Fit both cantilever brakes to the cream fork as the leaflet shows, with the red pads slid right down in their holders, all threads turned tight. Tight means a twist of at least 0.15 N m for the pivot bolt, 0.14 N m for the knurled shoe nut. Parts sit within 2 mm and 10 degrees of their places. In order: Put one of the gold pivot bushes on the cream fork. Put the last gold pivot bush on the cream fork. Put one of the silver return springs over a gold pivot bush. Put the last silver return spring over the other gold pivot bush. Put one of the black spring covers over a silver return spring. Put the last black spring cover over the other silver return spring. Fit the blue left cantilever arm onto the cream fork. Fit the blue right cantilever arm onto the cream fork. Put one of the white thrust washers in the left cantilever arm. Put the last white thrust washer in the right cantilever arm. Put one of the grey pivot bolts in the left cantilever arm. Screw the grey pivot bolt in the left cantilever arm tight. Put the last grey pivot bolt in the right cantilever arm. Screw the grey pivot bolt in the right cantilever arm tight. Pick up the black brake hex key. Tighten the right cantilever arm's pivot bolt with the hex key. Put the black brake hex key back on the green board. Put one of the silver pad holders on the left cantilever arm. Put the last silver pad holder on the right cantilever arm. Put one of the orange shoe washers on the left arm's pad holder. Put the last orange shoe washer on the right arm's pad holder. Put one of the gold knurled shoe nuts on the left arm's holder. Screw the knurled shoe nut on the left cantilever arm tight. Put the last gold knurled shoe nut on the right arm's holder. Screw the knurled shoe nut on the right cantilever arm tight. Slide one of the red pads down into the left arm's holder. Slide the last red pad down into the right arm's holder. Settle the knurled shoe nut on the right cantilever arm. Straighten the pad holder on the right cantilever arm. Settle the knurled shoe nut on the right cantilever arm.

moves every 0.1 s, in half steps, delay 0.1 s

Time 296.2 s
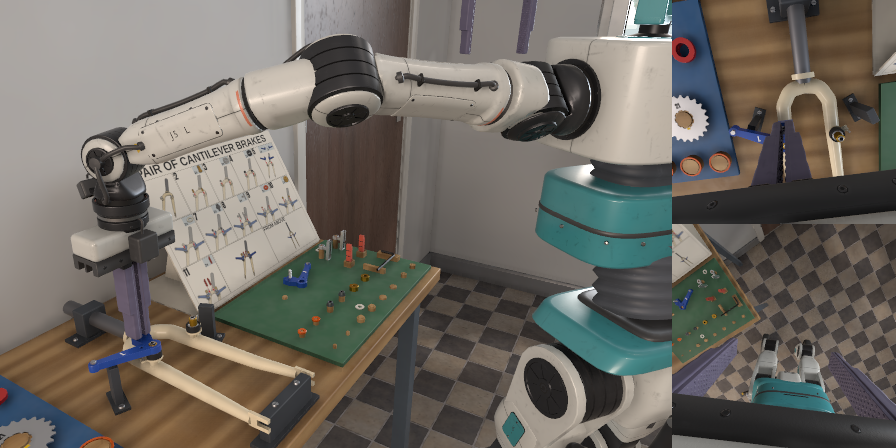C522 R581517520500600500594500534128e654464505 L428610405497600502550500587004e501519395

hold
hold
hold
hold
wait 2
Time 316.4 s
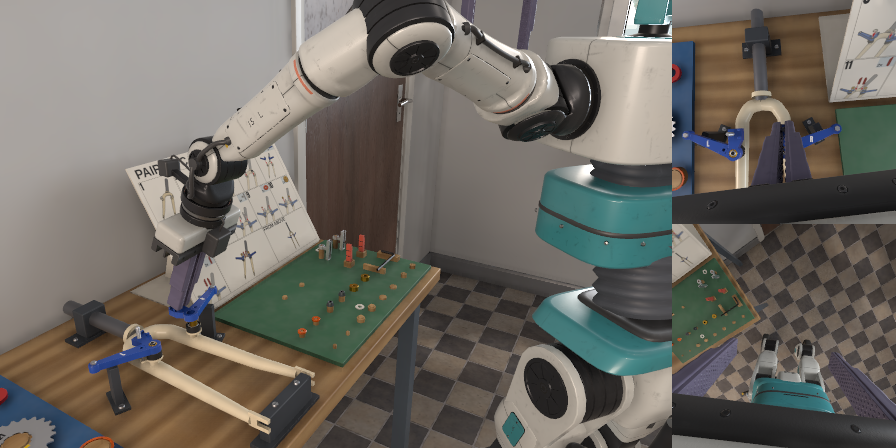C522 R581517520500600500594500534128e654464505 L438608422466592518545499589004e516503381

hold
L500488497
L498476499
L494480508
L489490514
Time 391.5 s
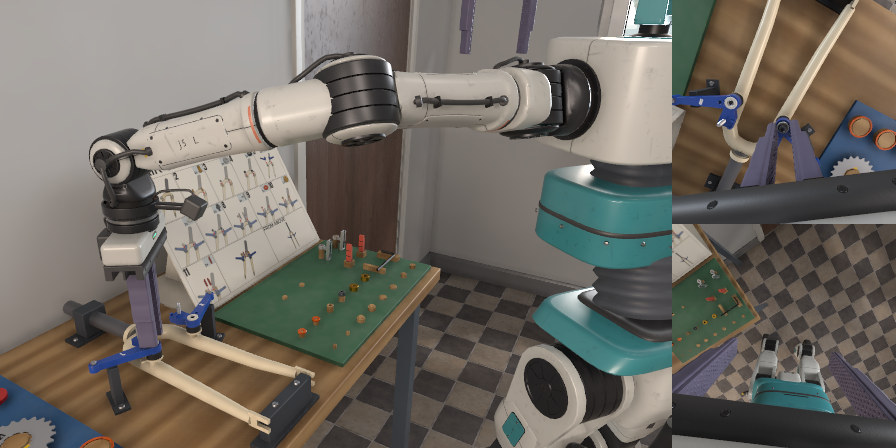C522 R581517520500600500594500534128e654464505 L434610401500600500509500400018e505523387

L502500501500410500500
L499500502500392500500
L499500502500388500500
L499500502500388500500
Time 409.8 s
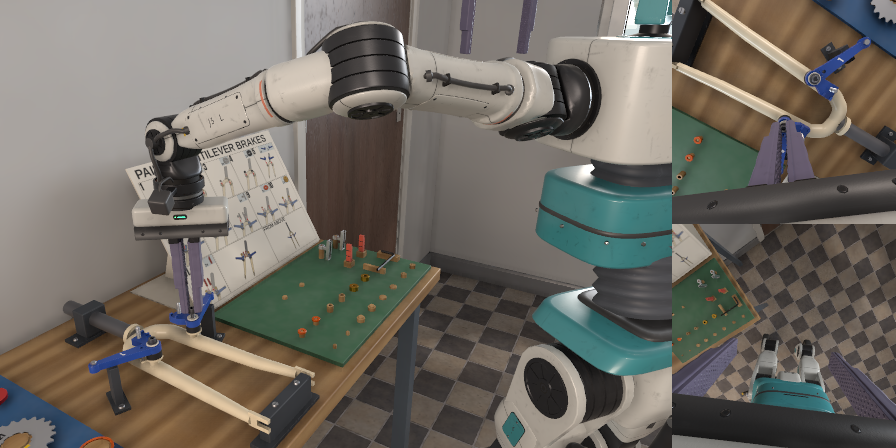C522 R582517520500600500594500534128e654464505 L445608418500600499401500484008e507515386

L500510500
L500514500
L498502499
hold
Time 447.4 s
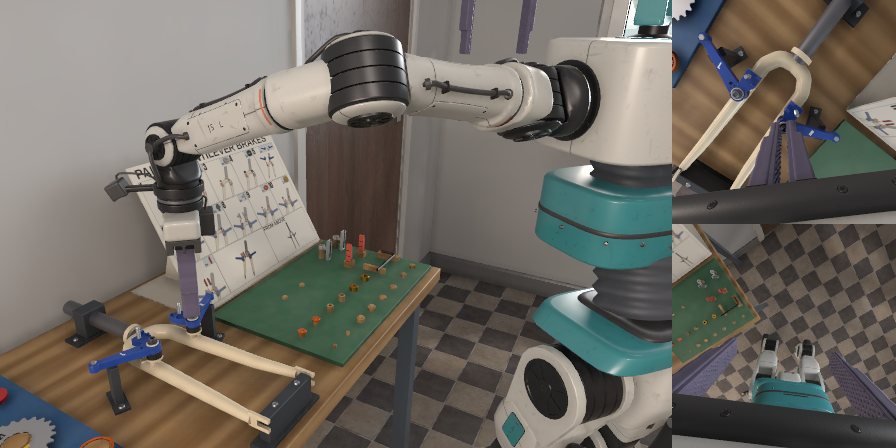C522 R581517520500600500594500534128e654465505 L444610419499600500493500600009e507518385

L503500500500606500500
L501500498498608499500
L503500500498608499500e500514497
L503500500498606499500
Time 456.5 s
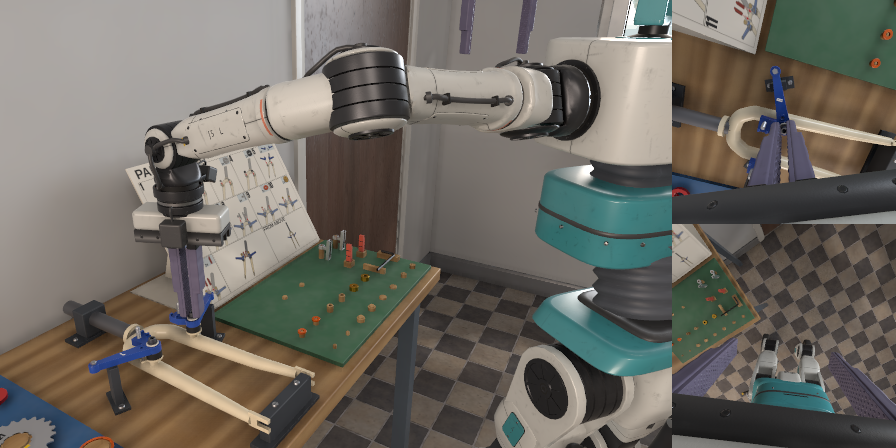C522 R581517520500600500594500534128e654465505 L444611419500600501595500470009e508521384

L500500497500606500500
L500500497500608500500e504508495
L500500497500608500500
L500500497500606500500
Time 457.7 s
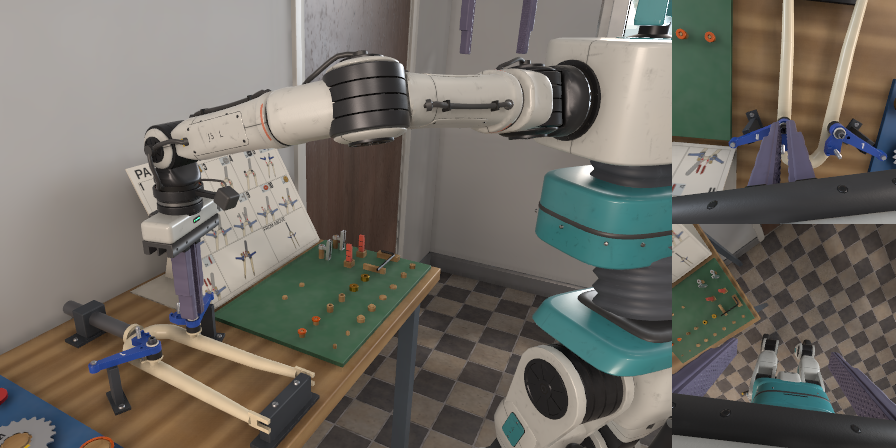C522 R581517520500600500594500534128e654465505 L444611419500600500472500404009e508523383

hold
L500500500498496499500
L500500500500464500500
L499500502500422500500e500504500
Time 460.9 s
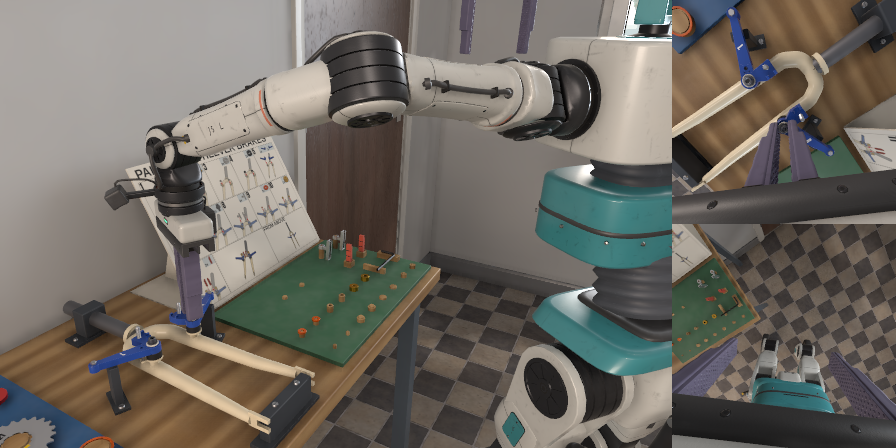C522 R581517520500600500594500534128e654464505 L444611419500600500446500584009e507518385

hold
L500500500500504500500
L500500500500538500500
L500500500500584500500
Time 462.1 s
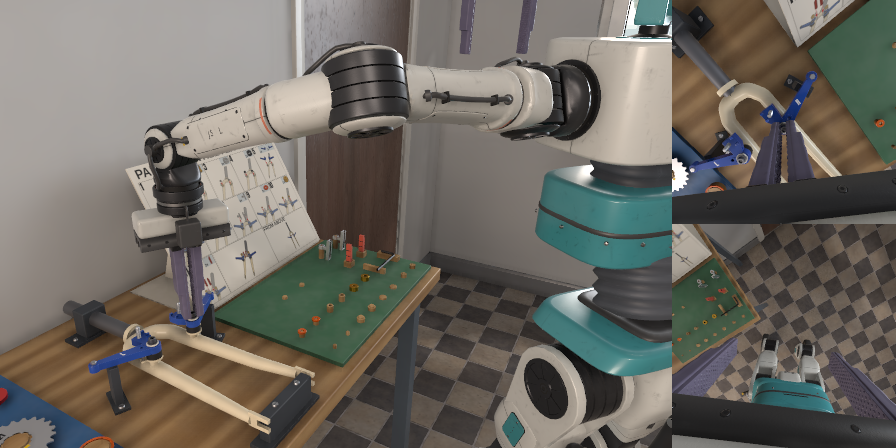C522 R581517520500600500594500534128e654465505 L444611418500600500595500531008e507521384

L500500500500614500500
L500500500500614500500
L502500501500612500500
L502500501500612500500
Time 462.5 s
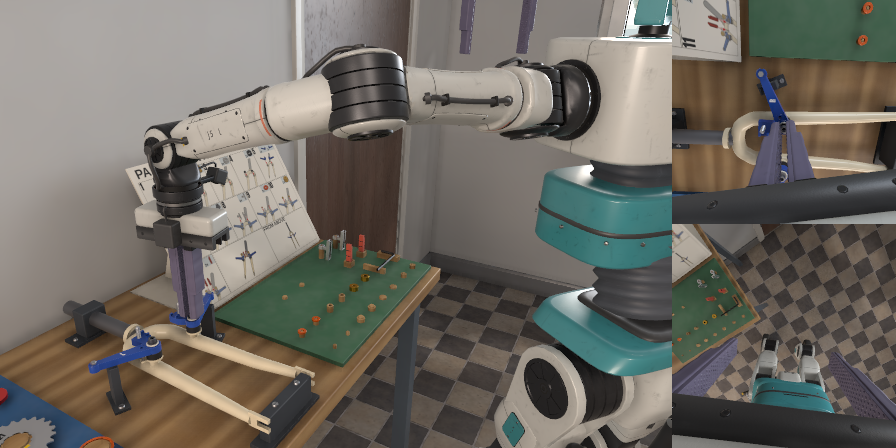C522 R581517520500600500594500534128e654464505 L444611418500600500585500448008e507521384

L502500501500614500500e504508495
L502500501500614500500
L503500500500612500500
L503500500501610498500
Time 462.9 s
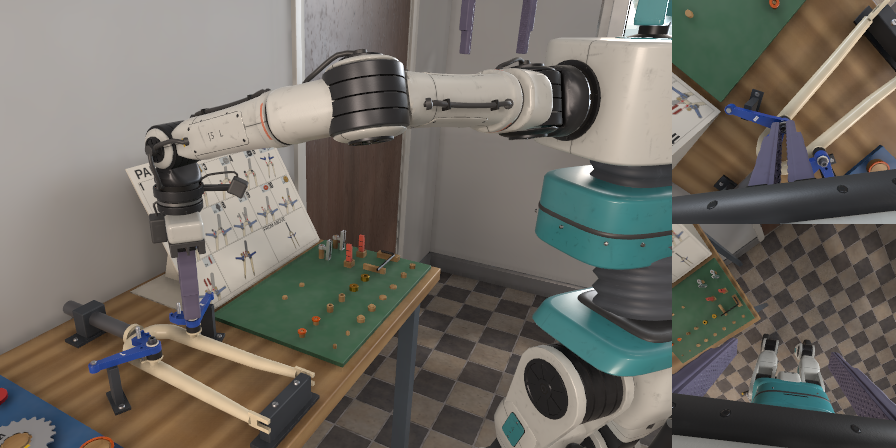C522 R581517520500600500594500534128e654465505 L444611419500600500526500403008e508522384

L503500500501574498500
L503500500500528500500
hold
hold
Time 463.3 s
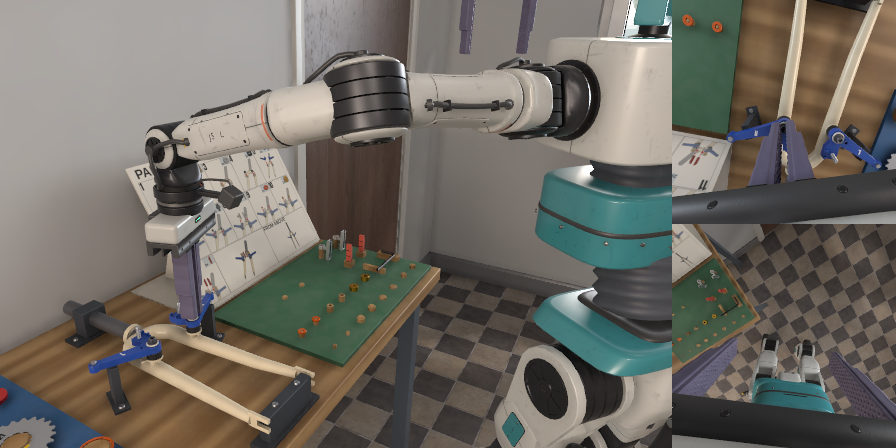C522 R581517520500600500594500534128e654465505 L444611419499600500482500402008e508523383

hold
R498504496497500500500
R494508488490502503500
R489514477484504505500
R484520468475508507500
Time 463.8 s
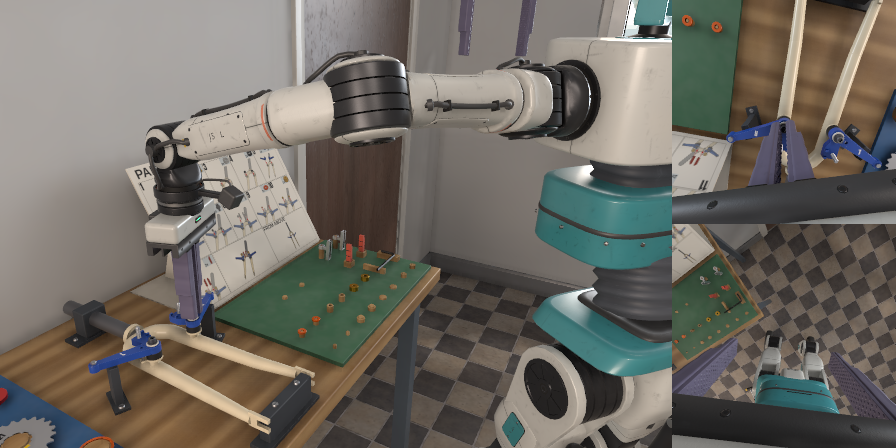C522 R580518518498600495594503533128e654465506 L444611419499600500482500402008e508523383

R479524457467510508500
R475522447461512509500e503518532
R473516435453516510500e507520535
R469510427444520508500e508528546
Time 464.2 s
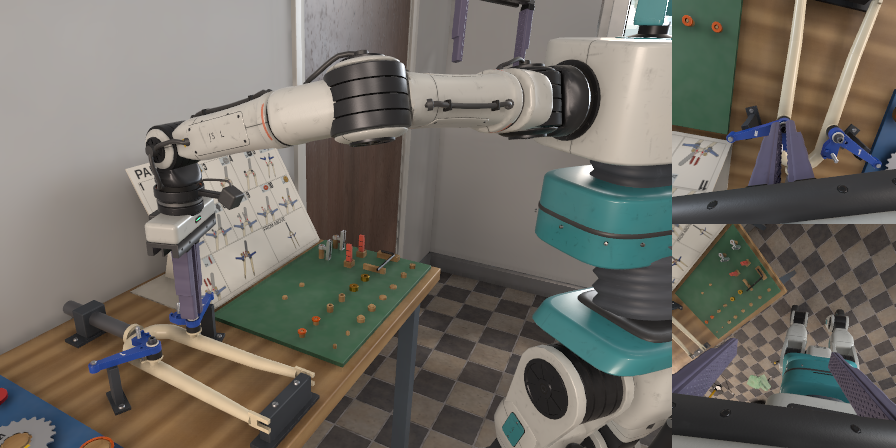C522 R575523507491595469596516522128e654469512 L444611419499600500482500402008e508523383

R466498425436524505500e508536553
R465482427429528502500e508544556 Le499506502
R465464432422532497500e513552557
R464446444416534493500e514558558
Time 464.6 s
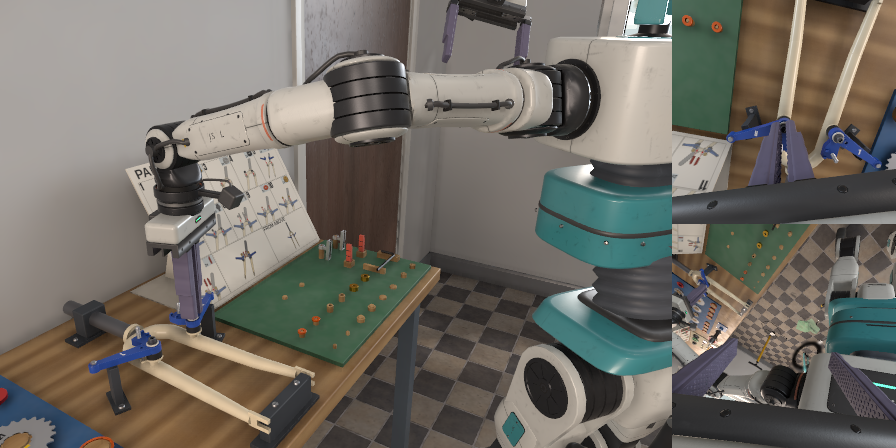C522 R568521491478568430597523492128e656476523 L444611419499600500482500402008e508523383

R460432463409536485500e516564559
R460424488402536478500e519572559
R460420518398536470500e521578555
R458426551393534463500e525582551
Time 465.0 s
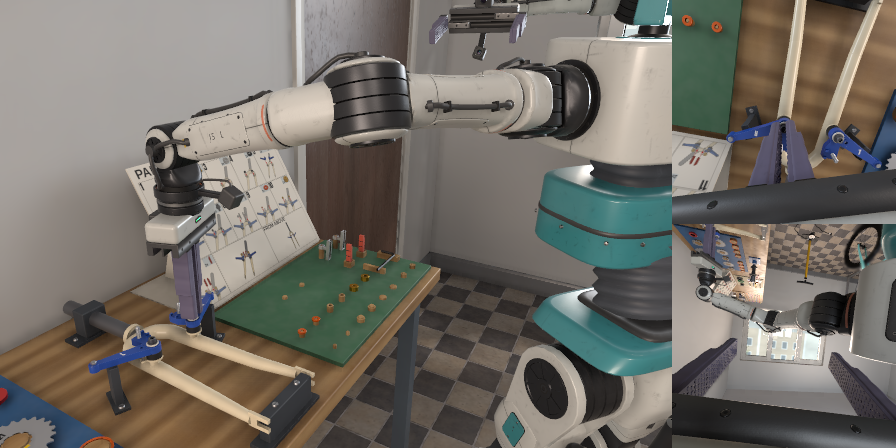C522 R559506485460513409591490459128e659490535 L444611419499600500482500402008e508523383

R457440582388530457500e530590547
R459464609384524452500e529596541
R462494629381518449500e531596533
R465530638378512447500e534598525
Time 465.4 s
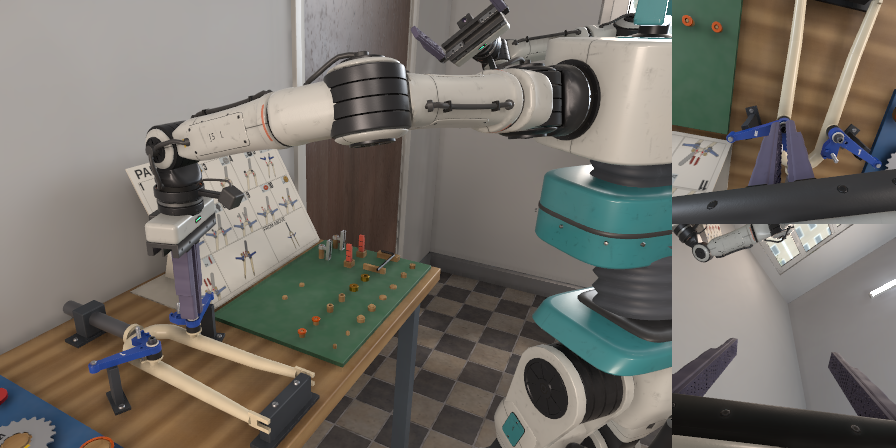C522 R549495505437460434567429479128e665509546 L444611419499600500482500402008e508523383

R471568640376506446500
R478604631376500446500
R487632615374494449500
R496652594374492452500e549596494
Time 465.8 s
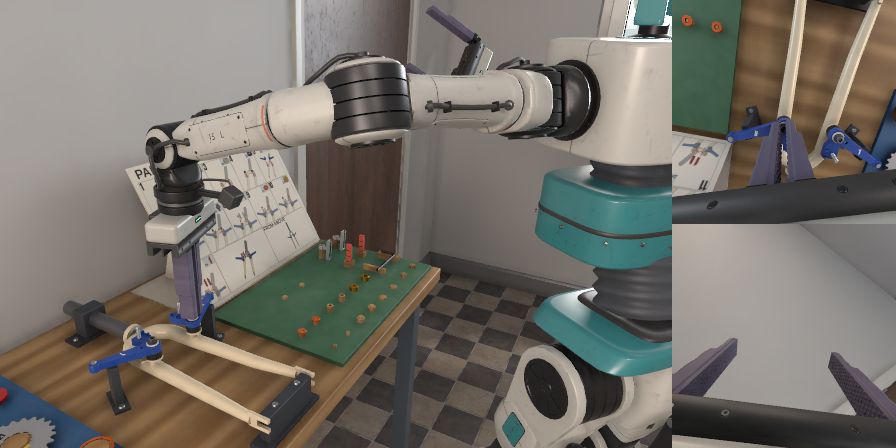C522 R543518538413453488528430565128e676536550 L444611419499600500482500402008e508523383

R506666562374488455500e548596486
R517666527378484460500e553588479
R527656497383482466500e552578474
R533638475390480471500e551570471
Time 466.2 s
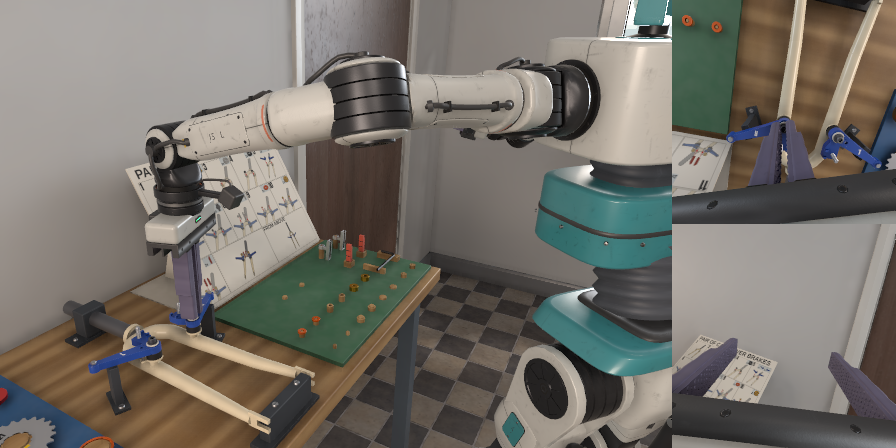C522 R546550546402480507508498600128e685552547 L444611419499600500482500402008e508523383

R538618456396480476500e548562468
R542596444404480479500e547552467
R542572436412480485500
R541554434420482488500
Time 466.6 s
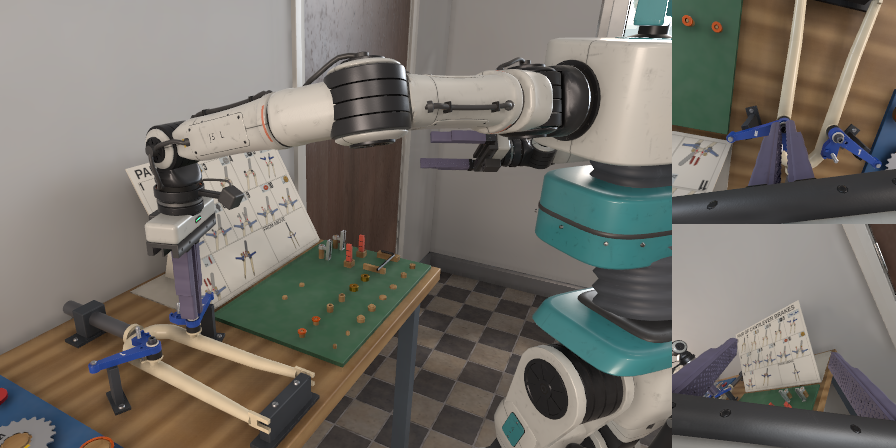C522 R554574535400501499500570572128e696566540 L444611419499600500482500402008e508523383

R540538435428482489500
R536522442438484494500
R532514449446486495500
R528506459455488497500
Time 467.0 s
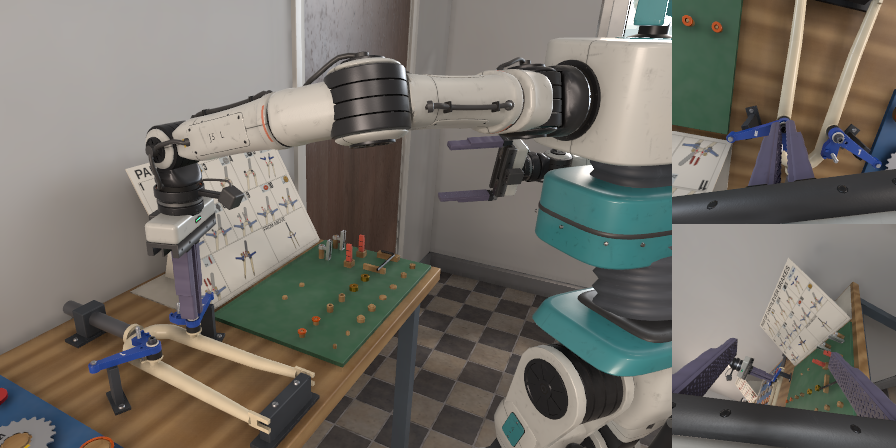C522 R563582521401503485499597526128e704574532 L444611419499600500482500402008e508523383

R522500467467490498500
R517500477476492499500
R509500487486496499500
R505500494493498500500
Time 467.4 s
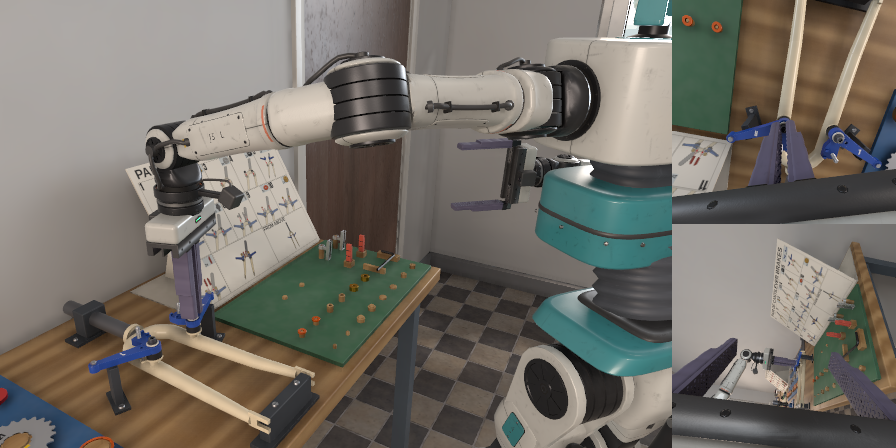C522 R568582515403500478500600500128e709577527 L444611419499600500482500402008e508523383

hold
hold
L501500498500500497512
hold
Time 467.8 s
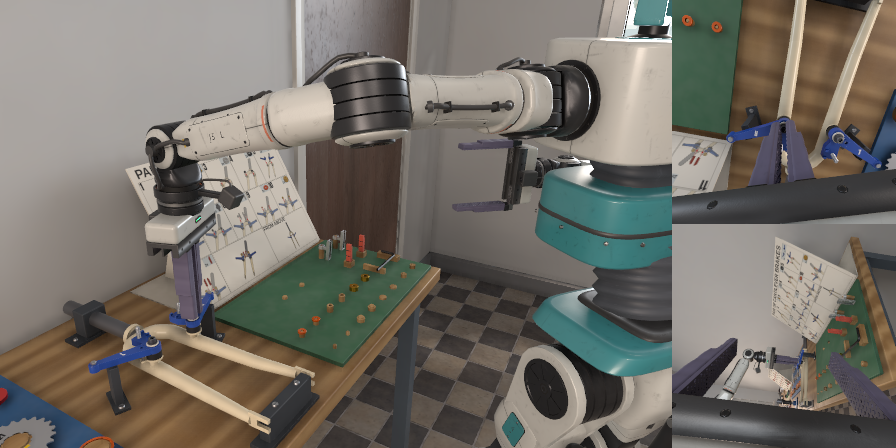C522 R568582514403500477500600500128e709577527 L444611419499600500482500402008e508523383

L501500498500500500500
hold
L500500500
L502492504500498500500
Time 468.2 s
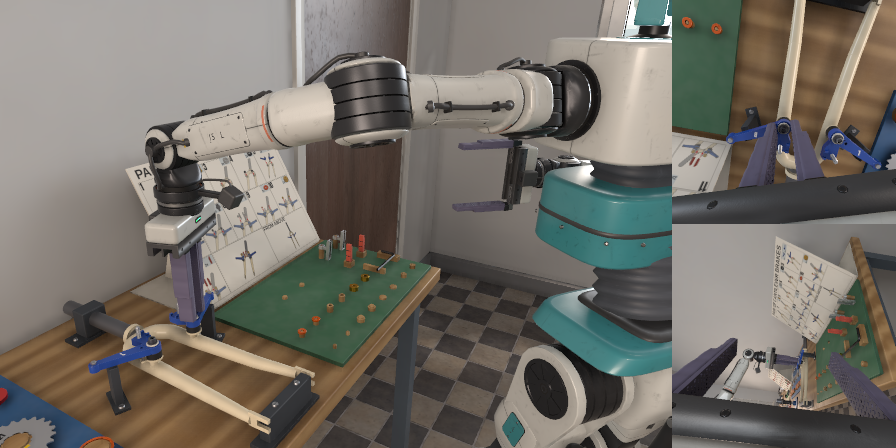C522 R568582514403500477500600500128e709577527 L444611418500600500482500402020e508523383

L505478506500496500500
L523476522500490500500
L547482544500482500500
L567490564500476500500
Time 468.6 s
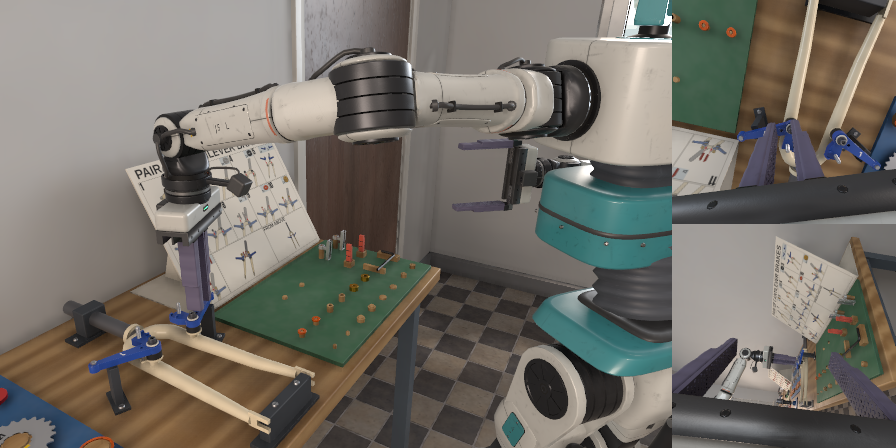C522 R568582514403500477500600500128e709577527 L448607422500600500487500401020e509522382

L579496578500472500500e504500495
Re499494504 L584502585501470498500
L587506584501466498500
L588508583500464497500
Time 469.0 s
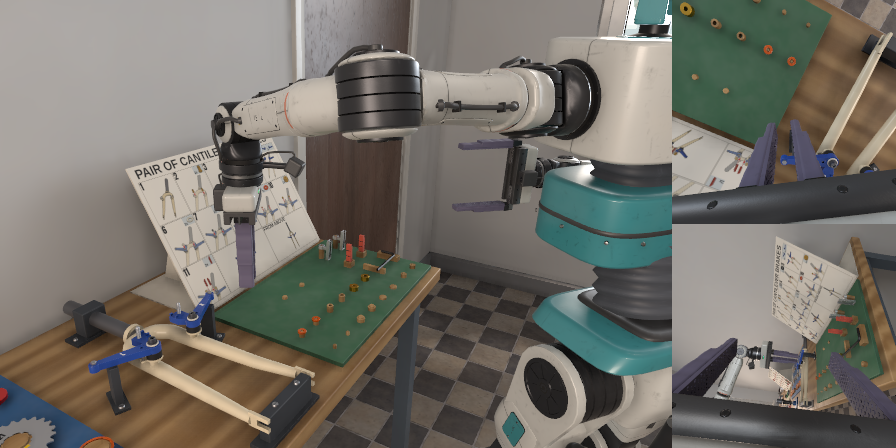C522 R568582514403500477500600500128e709577527 L466606439499600500509500400020e510521381

R500500500 L587510584500462497500
L587512584501460498500
L587514584501460498500
L587514584501460498500
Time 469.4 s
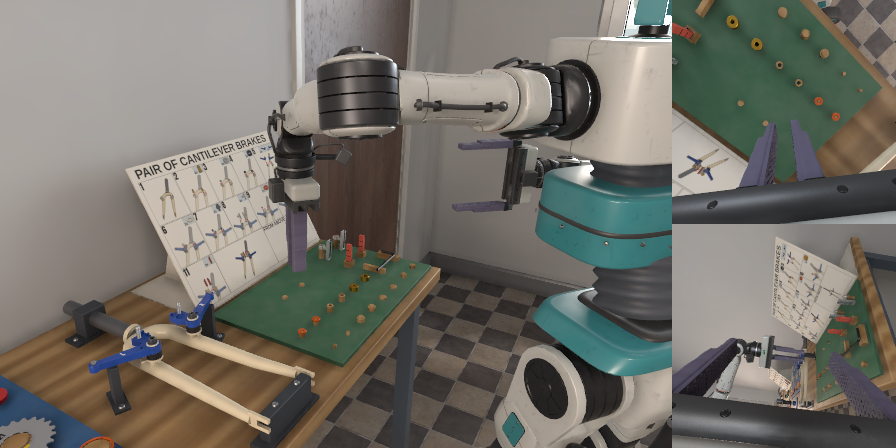C522 R568582514403500477500600500128e709577528 L488609460500600500541500409020e504523389

L585514583500460500500
L585518580500460500500
L585520583501460498500
L584520585501462498500
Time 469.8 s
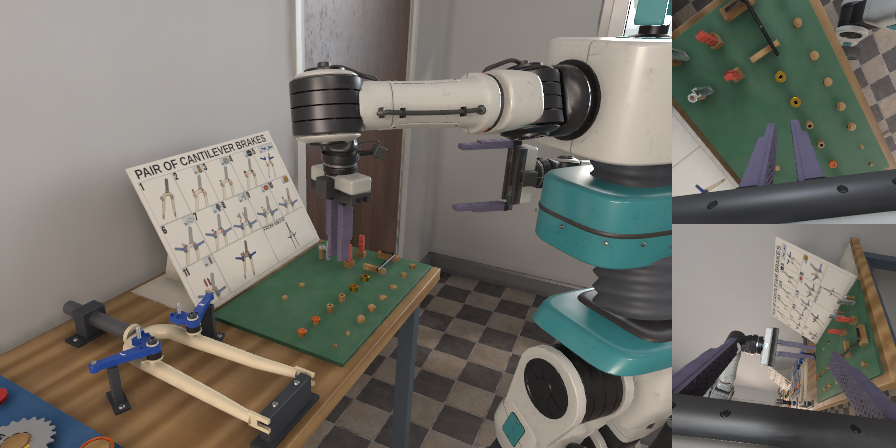C522 R568582514403500477500600500128e709577528 L507613479500600500566500425020e495529407

L585522583500466500500
L582526578500468500500e483534607
L575528573501472498500
L559528558503478500500
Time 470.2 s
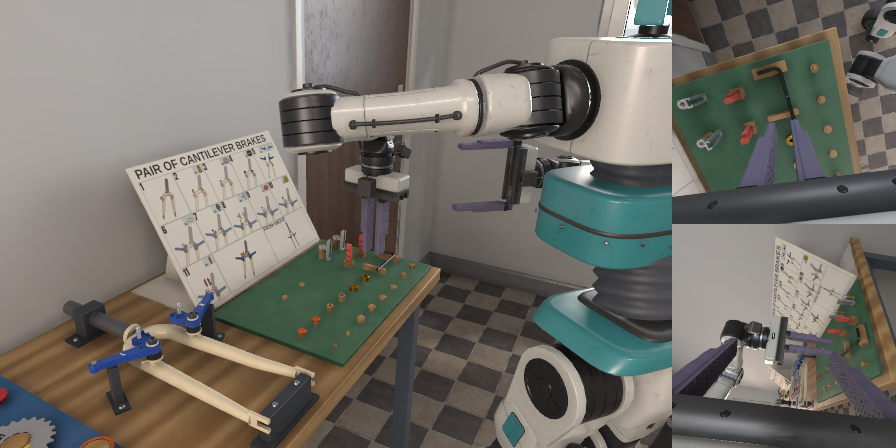C522 R568582514403500477500600500128e709577528 L525618497500600499582500443020e491537431

L538528536501482498500
L519518519501488498500
hold
hold
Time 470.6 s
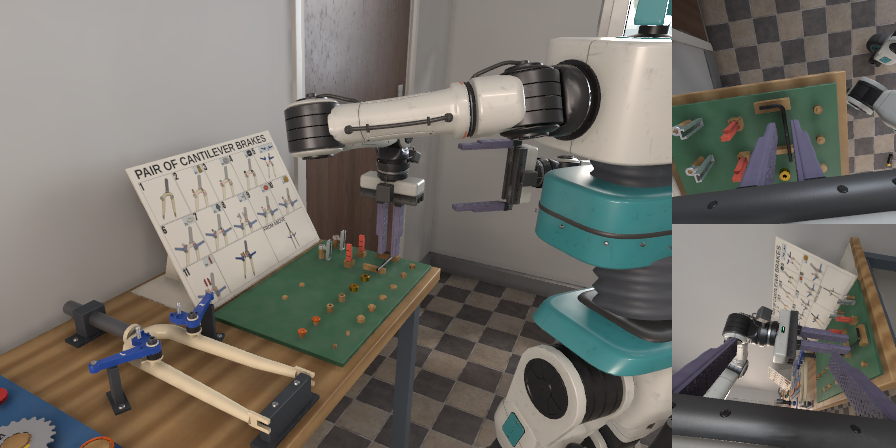C522 R568582514403500477500600500128e709577528 L531622502500600500587500450020e492541439

L500500500
hold
hold
L500504500
L502508501
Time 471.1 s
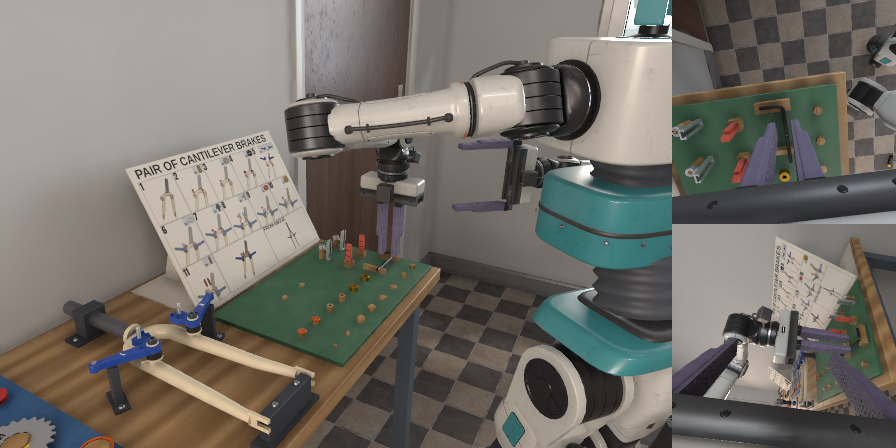C522 R568582514403500477500600500128e709577528 L531623502500600500587500450020e492541439

L503510502
L504510501500498500500
L503514500
L500518500
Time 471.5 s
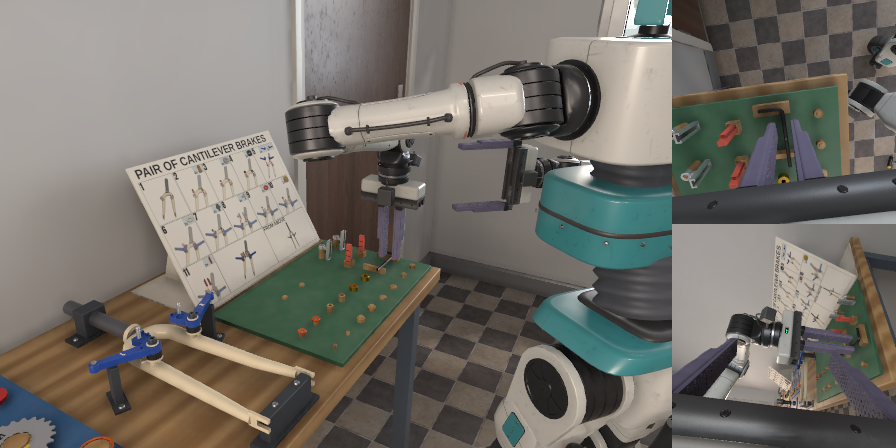C522 R568582514403500477500600500128e709577528 L531625502500600500587500451020e492542439

L500516500
L500512500
hold
hold
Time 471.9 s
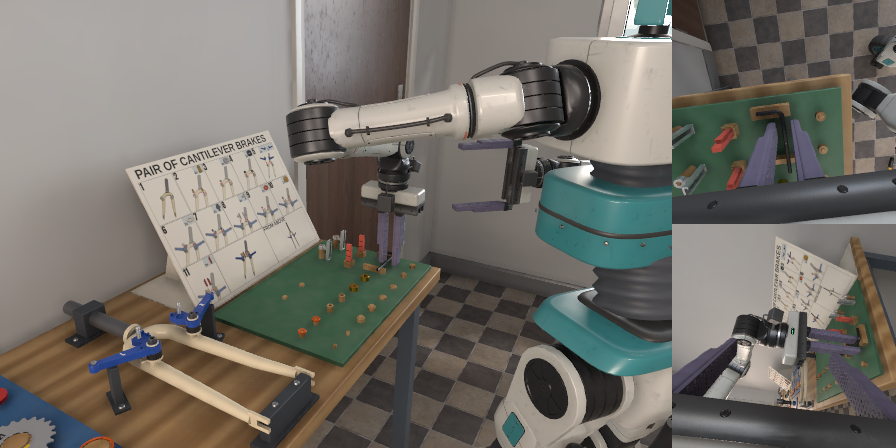C522 R568582514403500477500600500128e709577528 L531628502500600500587500451020e493543440

R500500500500500500460 L500500500500500500480
R500500500500500500460
R500500500500500500460
hold
R500500500500500500460
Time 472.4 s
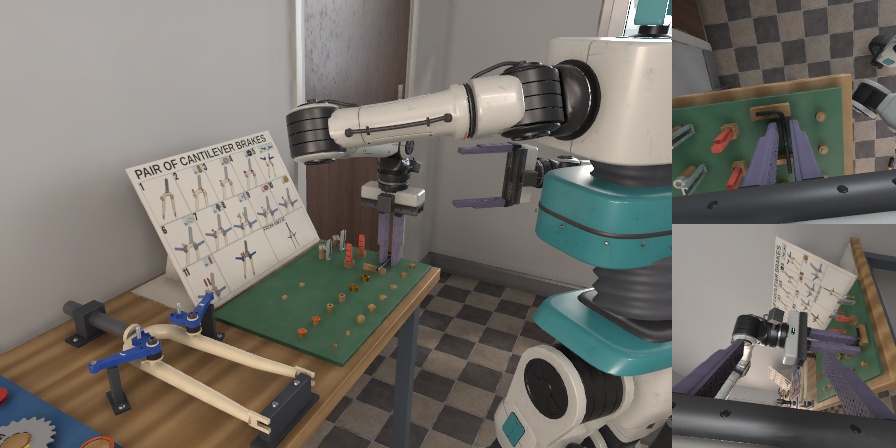C522 R568582514403500477500600500099e709577528 L531628502500600500587500451007e493543440

R500500500500500500460
R500500500500500500460
R500500500500500500473
hold
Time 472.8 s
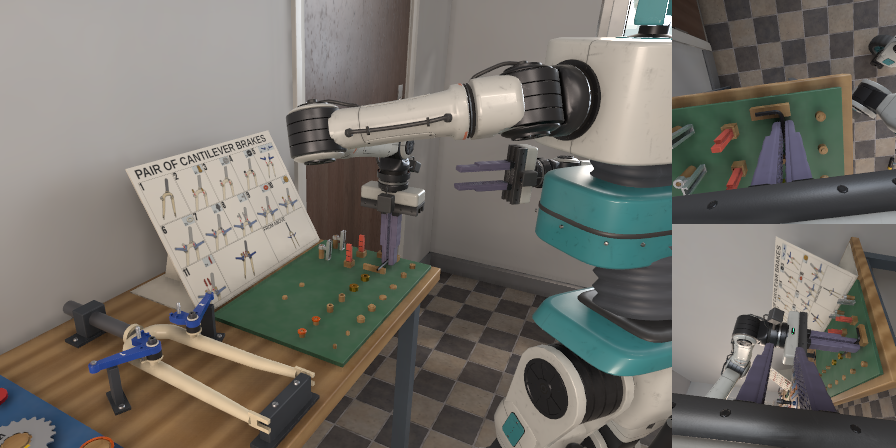C522 R568582514403500477500600500022e709577528 L531628502500600500587500451005e493543440

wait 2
R498500499 L500488500
R496502499 L500472500500498500500
R491502498 L498464499500482500500
R488504496 L497466500500460500500
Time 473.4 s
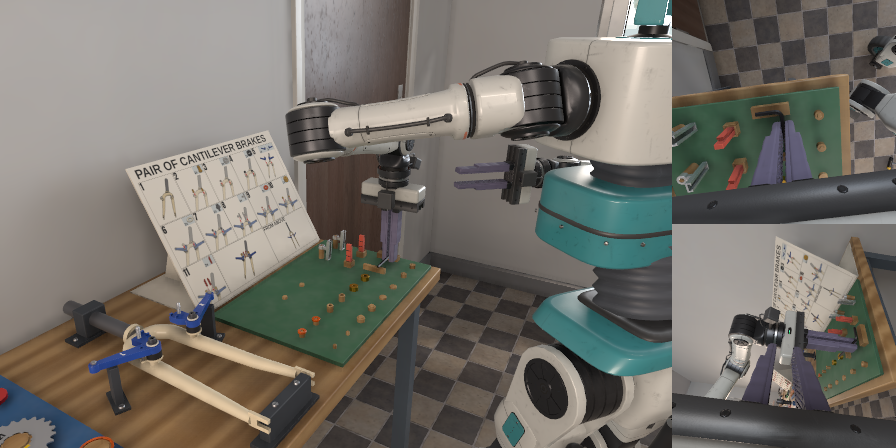C522 R567582514403500477500600500022e707577528 L531624502500600500588500453005e492542439

R484508495 L497466500500444500500
R478510496 L496462502500432500500
R475510494 L493460502498422499500
R472510494 L490458503498416499500
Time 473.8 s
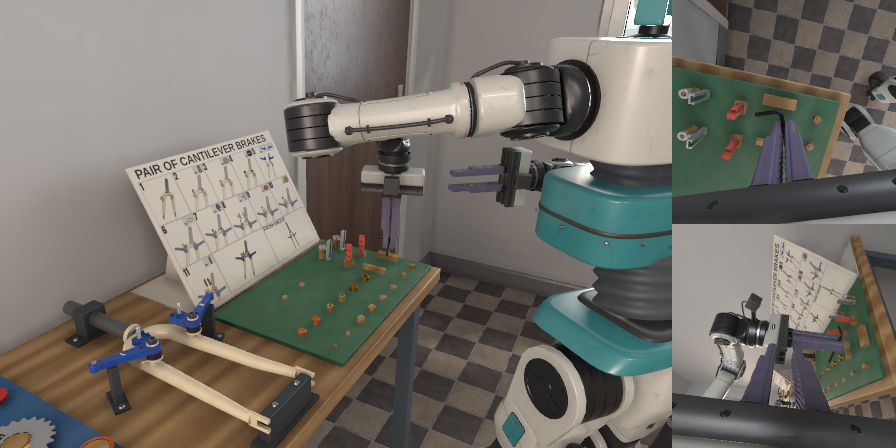C522 R563584513403500477500600500022e703579528 L530616502500600500600500498005e492540438

R469512495 L490458503499410502500e497484498
R468512493 L489458502499406502500
R467514491 L488458503500406500500
R464516491 L488460503500406500500
